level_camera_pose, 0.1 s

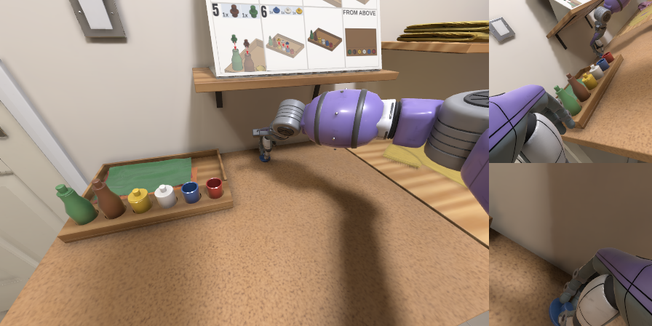R 75 340 525, -2 99 12, -16 -12 98, 9, tips 15 34 125, 24 58 126, 6 58 126, -10 40 66. L -455 271 69, 16 94 30, -44 34 -83, 51, tips 15 -14 124, 21 -80 125, 4 -80 125, -13 -81 122. Base. Head -17 36. Camera 369, 0 59 81, 100 0 0
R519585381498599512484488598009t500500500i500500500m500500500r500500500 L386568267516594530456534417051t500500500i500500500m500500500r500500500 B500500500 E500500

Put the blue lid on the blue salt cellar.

R519585381498599512484488598000t500501500i500496500m500498500 Li500501500m500501500r500501500
